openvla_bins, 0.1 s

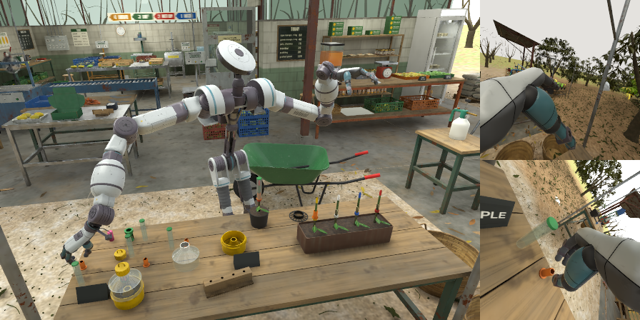R -738 445 1378, -23 74 63, -80 23 -55, 33, tips 21 31 153, 34 85 155, 9 85 154. L 653 -393 1601, 27 83 -49, -89 41 20, 119, tips 21 14 152, 30 -130 154, 6 -130 154. Base. Camera 1041, -2 -91 -42

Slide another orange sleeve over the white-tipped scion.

128 133 130 128 128 128 71 128 128 128 128 128 128 128 128 128 128 128 128 128 128 128 255 128 128 128 128 128 128 128 128 128 128 128 128
